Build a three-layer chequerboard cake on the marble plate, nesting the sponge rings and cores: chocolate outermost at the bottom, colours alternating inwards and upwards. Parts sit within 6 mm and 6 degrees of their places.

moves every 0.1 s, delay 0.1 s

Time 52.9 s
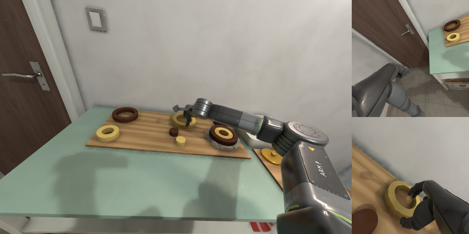C531 R527591395498596529493471595059t515510625i523583626m506583626r490541566l478539560e598550316 L391516236500600500552500415096t515512623i521394624m504394625r487393622l472396602e406508148 E468521

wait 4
R501498499
hold
hold
R501499499
hold
R500501499t500503500i500499500m500497500
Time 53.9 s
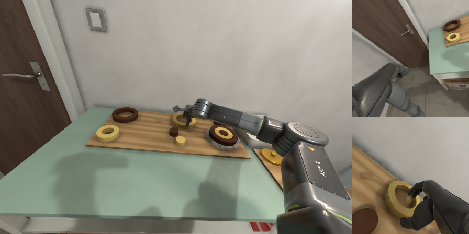C531 R527591395498596529493471595059t515510625i523583626m506583626r490541566l478539560e598550316 L391516237500600500552500415096t515512623i521394624m504394625r487393622l472396602e406508148 E468521

R500509500t500508500i500493500m500491500
R501518500t500512500i501490500m500488500
R501520500t500511500i500489500m500487500
R501517499t500510500i500487500m500487500
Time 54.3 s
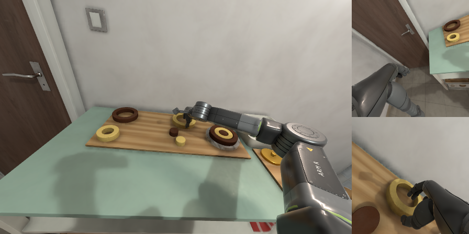C531 R527596395498596529493471595045t515516625i523577626m506576626r490541566l478539560e598552316 L391516237500600500552500415096t515512623i521394624m504394625r487393622l472396602e406508149 E468521

R500509499t500510500i500487500m500492500
R500502499t500510500i500493500m500494500
Rt500500499i500498499m500498499
Rt500502498i499497498m500496498r500500499l501500499
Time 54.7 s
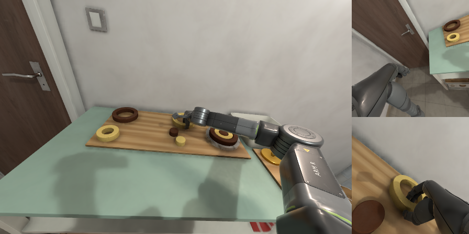C531 R527600396498596529493471595023t515527625i524565626m506565626r490541566l478539560e598553316 L391516236500600500552500415096t515512623i521394624m504394625r487393622l472396602e406508148 E468521

Rt501506497i499494498m500494497r500500497l501500497
Rt501508498i499495499m500495498
R500493499t501509498i500496499r500500497
R501484498r500500497l501501497
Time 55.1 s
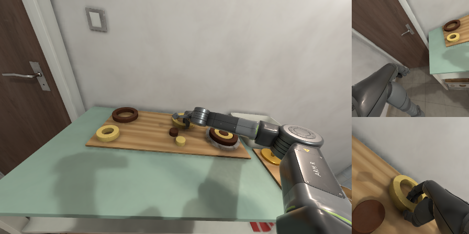C531 R527601395498596529493471595022t515527624i523563625m507563625r490541564l479539558e598553316 L391516237500600500552500415096t515512623i521394624m504394625r487393622l472396602e406508148 E468521

R505472496i500496499m499495499
R512462491500501500500r500500497
R520461485500502500500r500500497l500500498
R529465480501504500500
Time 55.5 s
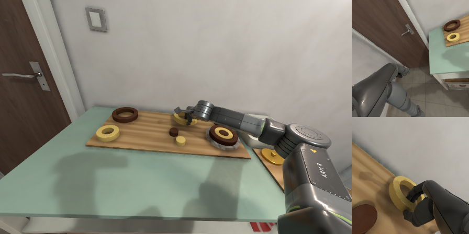C531 R530591394498596529494471595021t515528624i524563625m506563626r490541560l479540554e600551314 L391515236500600500552500415096t515512623i521394624m504394625r487393622l472396602e406508148 E468521

R535472476501506500500r500501498l500500498
R539478473500508500500
R541484471500509499500
R542489471500509499500t500508499r499501499l500501499
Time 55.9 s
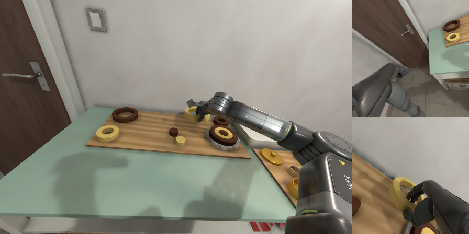C531 R544579384500595530502470595020t515528624i524563625m506563626r490541558l479540552e611551305 L391516236500600500552500415096t515512623i521394624m504394625r487393622l472396602e406508148 E468521

R542494471500509500500
R543499470500509500500
R541504472500509500500r500501499l500501499
R537508474499507500500e519516467
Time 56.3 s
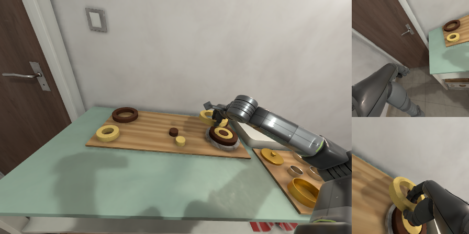C531 R559576374503595530512470595020t515528624i524563625m506563626r490542557l479541551e621556292 L391515237500600500552500415096t515512623i521394624m504394625r487393622l472396602e406508149 E468521

R528512480499504499500e514516472 Le499502501
R518514488500502499500e509511479
R509511494e505505487
R503507497e502502494
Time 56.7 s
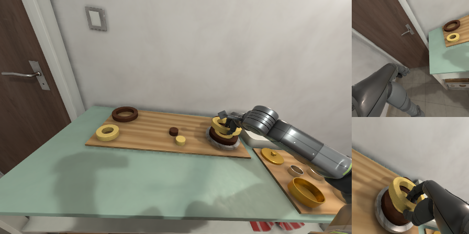C531 R575580364506595529521470593020t515528624i524563625m506563626r490543556l478542551e628562280 L391515236500600500552500415096t515512623i521394624m504394625r487393622l472396602e405508149 E468521

Re500500499
R499498500500501500500
hold
hold
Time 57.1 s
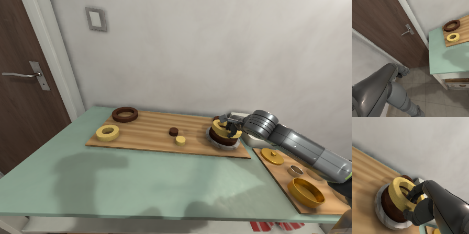C531 R575583363507596529521470593019t515529624i524563625m506563626r490543556l478542551e628562279 L391515236500600500552500415096t515512623i521394624m504394625r487393622l472396602e405508149 E468521

R499503501
R499507502
R499510501
R500511500
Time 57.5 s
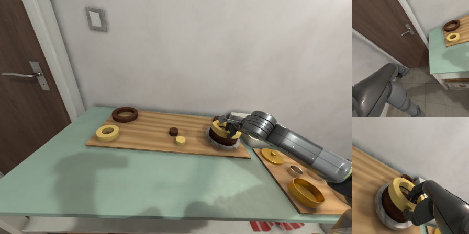C531 R575584363507596529522471593019t515529624i524563625m506562626r490543556l478542551e628562279 L391515236500600500552500415096t515512623i521394624m504394625r487393622l472396602e405508149 E468521

R500510500
R500506500
R500503499t500509498i499494499m500493498
R499501499
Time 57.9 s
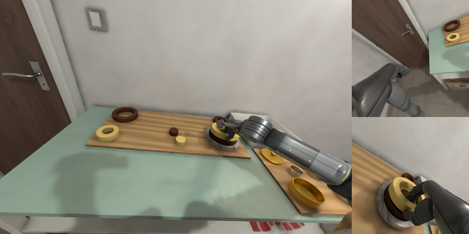C531 R575589364507596529522470593019t515529624i524562625m506562625r490543556l478542551e629562278 L391515236500600500552500415096t515512623i521394624m504394625r487393622l472396602e405508149 E468521

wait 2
R500499500
hold
Rt500505499i500498500m500498499
Rt500501500i500501500m500501500
R500498500t500499500
Rt500498500i500502500m500502500
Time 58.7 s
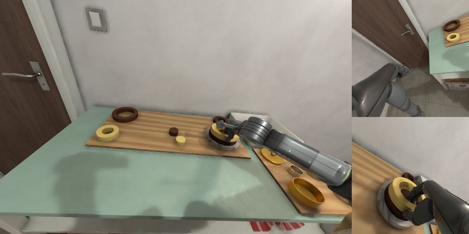C531 R575589364507595529522470593019t515528624i523561626m506561626r490543556l478542551e629562278 L391515236500600500552500415096t515512623i521394624m504394625r487393622l472396602e405508149 E468521

Rt500498500i500502500m500502500
Rt500497500i500503500m500503500
R499493500t500493500i500510500m500510500r500500503l500499503
R499483500t500488500i500515500m500515500r500499504
